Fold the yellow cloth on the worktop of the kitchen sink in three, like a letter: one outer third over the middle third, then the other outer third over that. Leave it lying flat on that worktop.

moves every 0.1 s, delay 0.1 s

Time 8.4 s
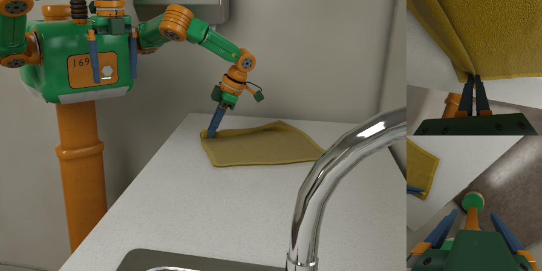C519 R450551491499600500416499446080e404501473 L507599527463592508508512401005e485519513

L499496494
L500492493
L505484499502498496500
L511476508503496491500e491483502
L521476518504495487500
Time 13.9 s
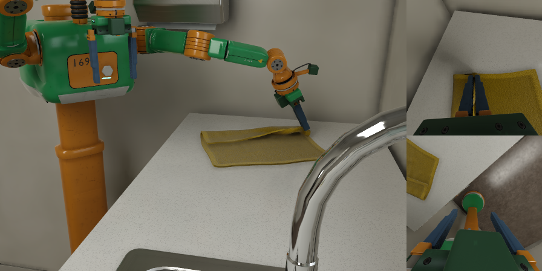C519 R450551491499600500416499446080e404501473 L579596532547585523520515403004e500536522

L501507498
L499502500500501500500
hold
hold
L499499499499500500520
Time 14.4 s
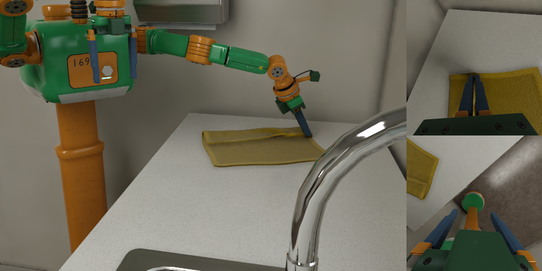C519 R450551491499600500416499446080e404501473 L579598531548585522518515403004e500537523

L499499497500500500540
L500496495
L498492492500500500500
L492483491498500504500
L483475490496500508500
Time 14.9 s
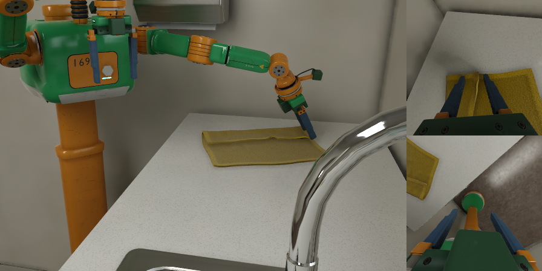C519 R450551491499600500416499446080e404501473 L579595527545586522518515403044e501536524

L470475485495500512500
L459480478495500515500
L453486475495499516500
L451491474495499516500
L449495473495499516500
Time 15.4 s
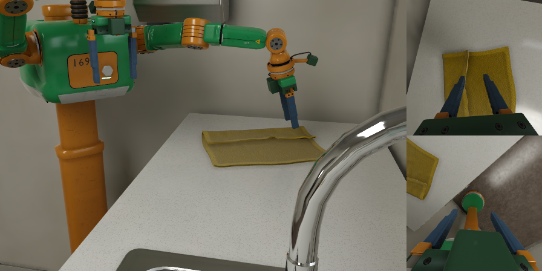C519 R450551491499600500416499446080e404501473 L559585515522597513516510402044e496525519

L449498473495499517500
L449500474494499517500
L449501474494499517500
L449503474495499517500
L449505473495499517500
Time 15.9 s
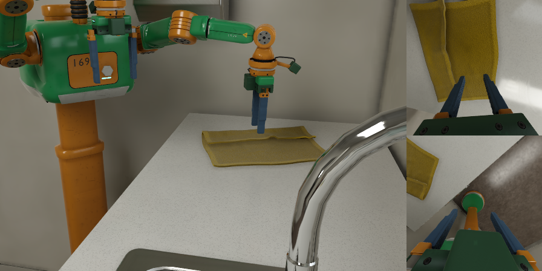C519 R450551491499600500416499446080e404501473 L534585501493600504516505401044e489522515

L450507473494499517500
L453510475494499517500
L464512482496499514500
L476513489497499510500
L487509495
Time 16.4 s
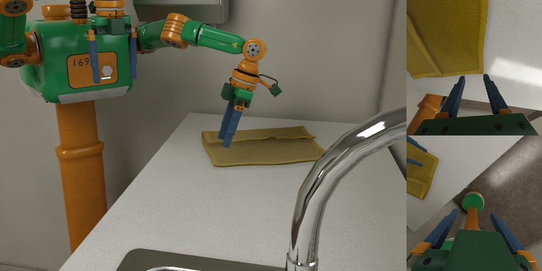C519 R450551491499600500416499446080e404501473 L514591489469595496516501401044e486525512

L495503499499500502500
hold
L498500501
L498501501
L498509501
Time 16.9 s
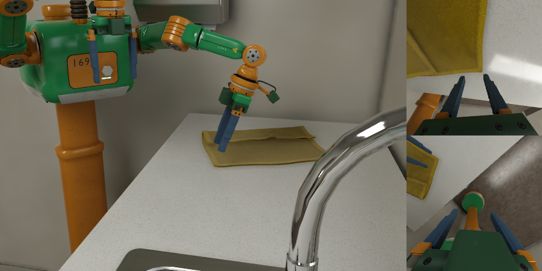C519 R450551491499600500416499446080e404501473 L513592489467594495516500401044e486526512

L498518501
L498521501
L498519501
L498514501
L498509501500500499489
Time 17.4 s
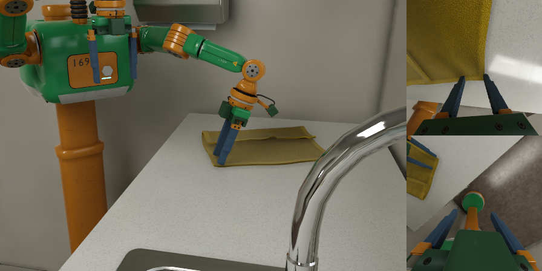C519 R450551491499600500416499446080e404501473 L513602489466594495516501401044e487531512

L498505502
L498504503500500500490
L499504503500500500490e503499501
L499504504500500500490
L499504505500500500490
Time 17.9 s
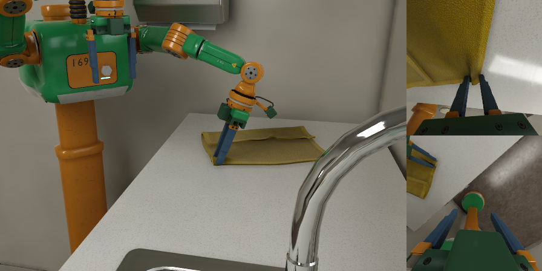C519 R449551491499600500416499446080e404501473 L512602490467594494516500401022e487530512

L499504506500500500490
L499504506500500500493
L498504506501500500494
L498504505
hold
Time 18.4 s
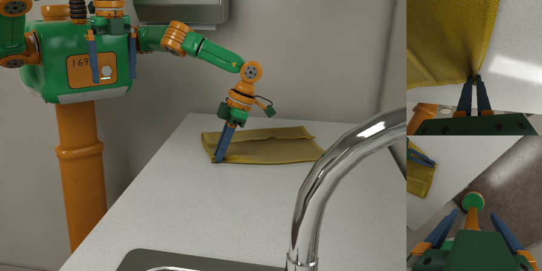C519 R449551491499600500416499446080e404501473 L512602492467594494516500401008e486529512

hold
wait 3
L499493505499500500500
L498482509498500501500
L495471517497500501500
L493464526496501501500
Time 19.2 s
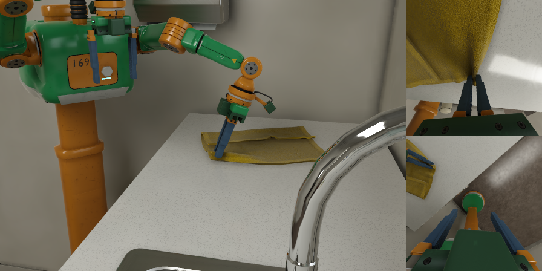C519 R450551491499600500416499446080e404501473 L512597494466594492517498401008e484522512

L491468535496501501500
L489477541496500501500
L489491544496500502500
L489505543496501502500
L490519538497501501500
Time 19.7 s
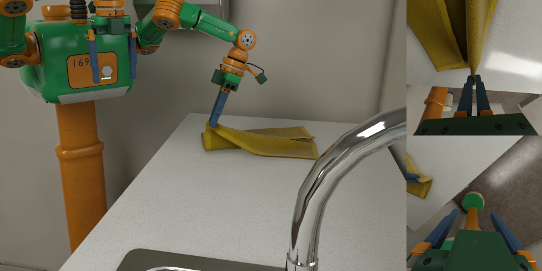C519 R449551491499600500416499446080e404501473 L507586514465592483517489402007e482511516

L491526530497501501500
L494523519
L496516510500501501500
L497508504500500500500
hold
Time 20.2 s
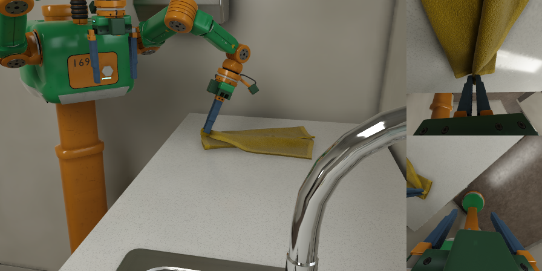C519 R450551491499600500416499446080e404501473 L504596525463590479516484403007e488515517

hold
hold
L499500502500500500517
L498500504500500500537
L498497506
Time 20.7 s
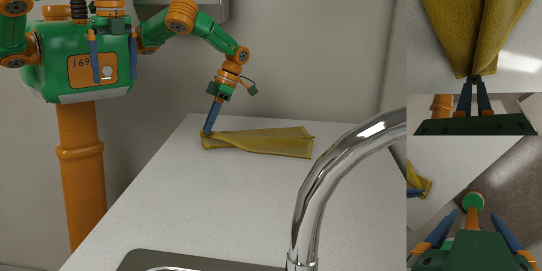C519 R450551491499600500416499446080e404501473 L504597526463591479516484403030e489515518

L499493507500501499500
L505484503500502495500
L513476495500504490500
L525476486499505486500e485485499
L535482479499506484500e491492499
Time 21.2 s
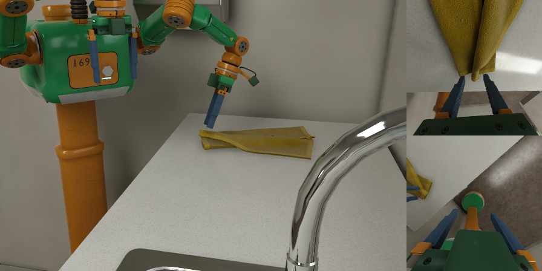C519 R450551491499600500416499446080e404501473 L509589526472594480511483402044e484509518

L542488476500506484500
L545493475500506483500
L545497476500507483500
L544499476500507483500
L544500475500506482500
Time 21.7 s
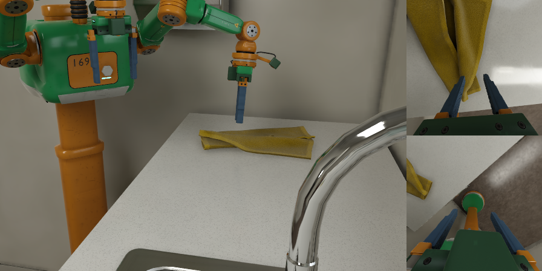C519 R450551491499600500416499446080e404501473 L532584513498599483493483402044e485512516

L545501475501506482500
L545503475502506482500
L545506475502506482500
L544509476502507482500
L542511477502506483500
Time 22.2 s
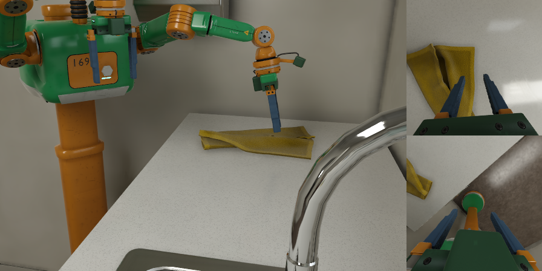C519 R450551491499600500416499446080e404501473 L557586500526596487477492403044e491523516

L531513482501505486500
L519513489501504489500
L508508495
hold
L498500500
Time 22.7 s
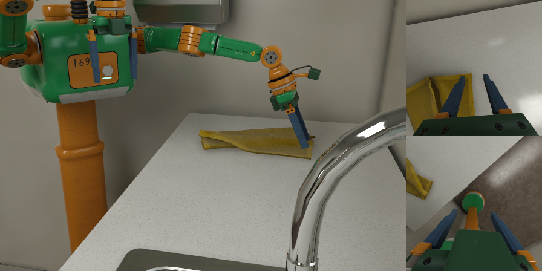C519 R450551491499600500416499446080e404501473 L569591494542590487470500405044e495531518

hold
hold
L497509504500500501500
L495519508501501503500
L494521509501501504500
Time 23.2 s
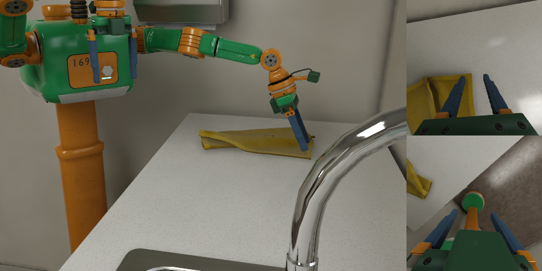C519 R450551491499600500416499446080e404501473 L569594494541590487470500405044e496532518

L494519508501501504500
L495514505
L496509502501500500489
L497505502500500500500
L498505502500500501488
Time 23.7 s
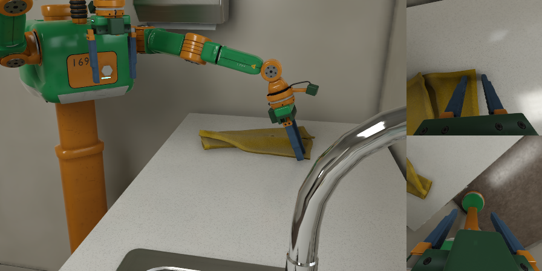C519 R449551491499600500416499446080e404501473 L567601497538592488469501405033e497536520

L500505503
L500505503499500501490
L500505504
L500505504500500501494
L501505505500500501494
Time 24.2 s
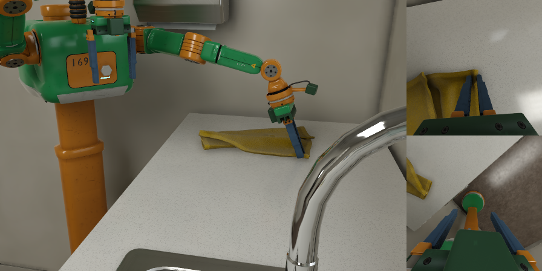C519 R449551491499600500416499446080e404501472 L568601499537592488468501405005e498536520

L501505505
L501505505
hold
hold
hold
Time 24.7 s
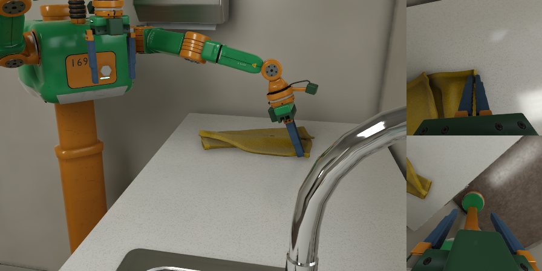C519 R449551491499600500416499446080e404501473 L568601499537592488468500405004e498536520

L501495507499498501500
L502484512497495501500
L503472520494493500500
L501466529493491500500
L500469536493490500500
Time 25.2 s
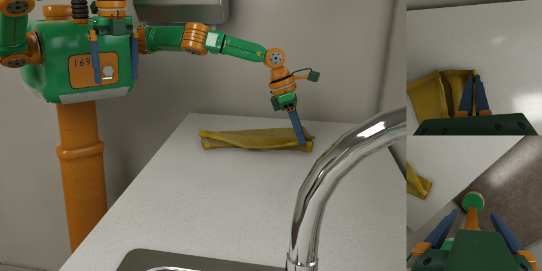C519 R450551491499600500416499446080e404501473 L570592508537591484478492403004e496526520

L502475541493490500500
L505485545493490500500e510480519
L507494546492490500500
L508503546492490501500
L508511545493490501500
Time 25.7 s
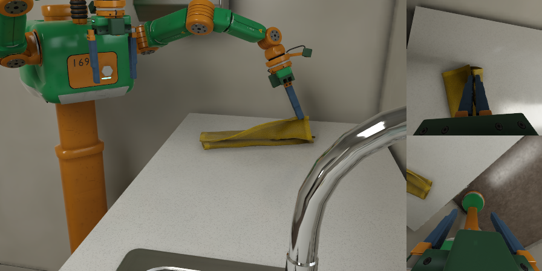C519 R450551491499600500416499446080e404501473 L573586531540589477496477403004e502516531

L507519538493490501500
L506523530494491501500
L504520520496494500500
L502514511497496500500
L500507504
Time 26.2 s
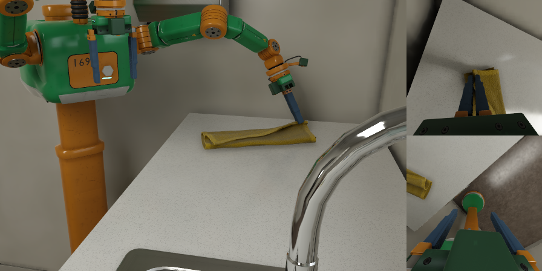C519 R450551491499600500416499446080e403501472 L576596545542587473508467406004e509522541

hold
hold
hold
L498499502500500500520
L498499504500500500540
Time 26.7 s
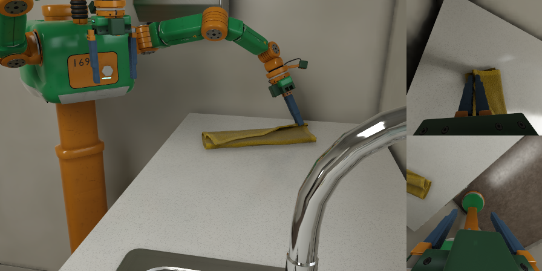C519 R450551491499600500416499446080e404501472 L576596545542587473509467406006e509522541

L497497507
L496492509
L494481506502499500500
L489471503505499501500
L478467502507499501500
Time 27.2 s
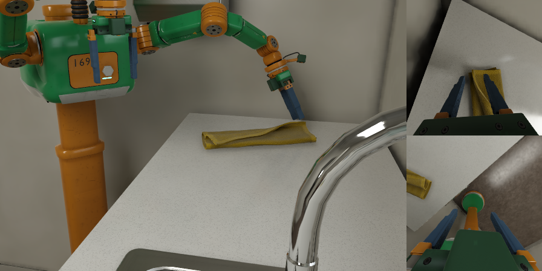C519 R450551491499600500416499446080e403501472 L574589548541588476510470405044e507517540

L468467502508499502500
L461470503508499503500
L457475505508499503500
L457478505508499503500
L460480504507499503500
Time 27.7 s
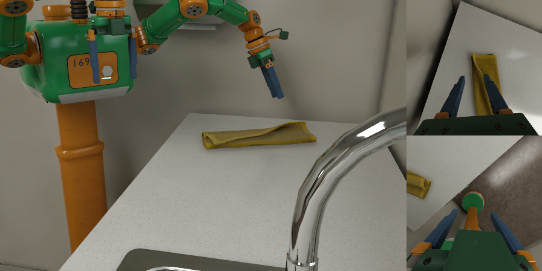C519 R450551491499600500416499446080e404501473 L555574550539592490513484402044e491504527

L470485503505499502500
L481491502504499502500
L491496502502500502500
L497499501
hold
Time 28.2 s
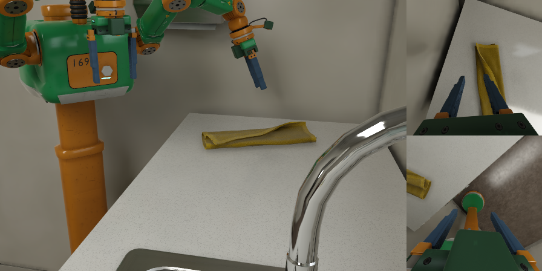C519 R450551491499600500416499446080e404501473 L546569551537593496515490402044e484502523

hold
L494502489501500503490
L490505477501500507479
L487510465502500511500
L486515457502500514489
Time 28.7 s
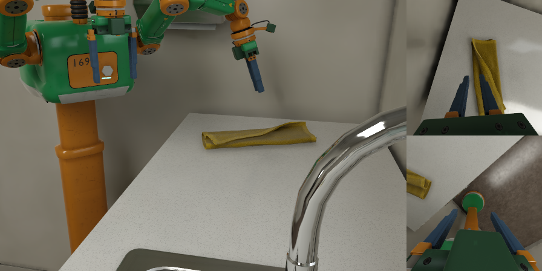C519 R450551491499600500416499446080e404501473 L543571542528596498516493401023e482506519

L485520455502500516500
L485524456501500516494
L486528459501500515500
L486532463501500515495
L487535471501500515500
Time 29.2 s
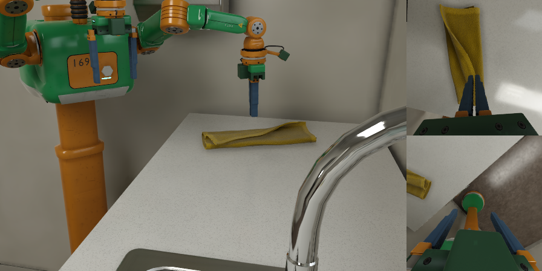C519 R450551491499600500416499446080e404501473 L537586519500600503516503401000e486518514

L489536480500500514500
L493529490500500510500
L495518498499500505500
L492508506497499502500
L488502512495499500500
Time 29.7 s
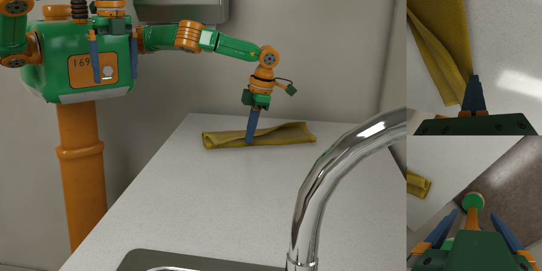C519 R450551491499600500416499446080e404501473 L533599515483599503516506402000e493527516

L485500516494500498500
L483500519494500498500
L482499521494500499500e494485500
L481499522494500499500e497484503
L480499522493499499500
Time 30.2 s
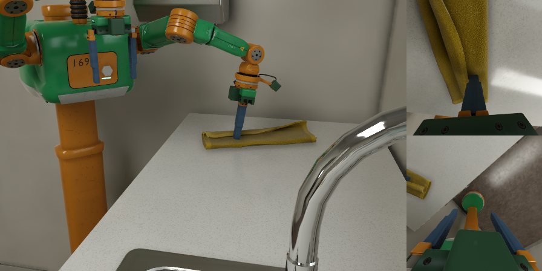C519 R450551491499600500416499446080e404501473 L524599525486599491517493402000e488519515

L480499521493499499500
L479498521493500499500
L479497521493500499500
L479496521493500499500
L480493520494500499500
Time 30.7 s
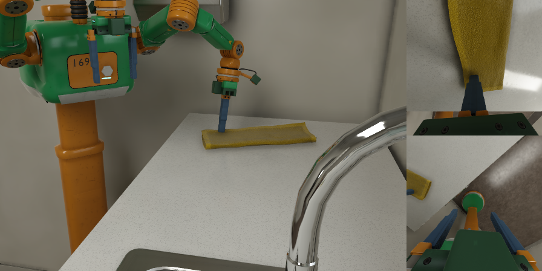C519 R450551491499600500416499446080e404501473 L514598536489597477518479404000e490512520

L485485517500500499500
L490475514506500499510
L498466506509500499508
L504461499509501499522
L507461494510501499500
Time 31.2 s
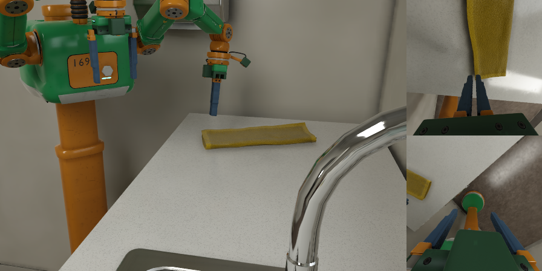C519 R450551491499600500416499446080e404501473 L511583541492598484517486402012e480505518

L508464493509500499532
L505473494506500499500
L502482496504500500500
L500491499502500500500
L499497500
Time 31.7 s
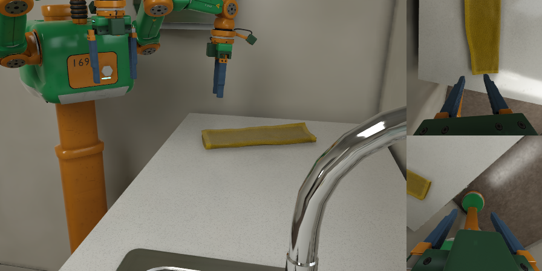C519 R450551491499600500416499446080e404501473 L513571538493600495517497401044e473504516

hold
hold
hold
hold
L499500500
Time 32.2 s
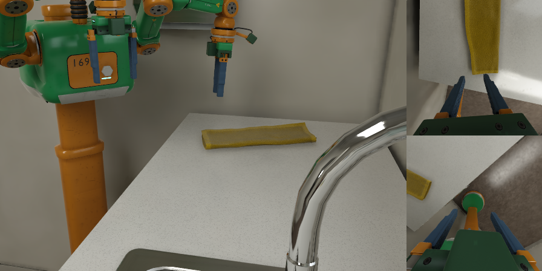C519 R450551491499600500416499446080e404501473 L513571538493600495517496402044e473504516

hold
L499500500
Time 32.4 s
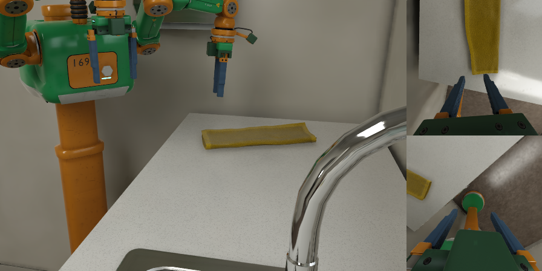C519 R450551491499600500416499446080e404501473 L513571538493600495517497402044e473504516

hold
hold
hold
hold
hold
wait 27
done
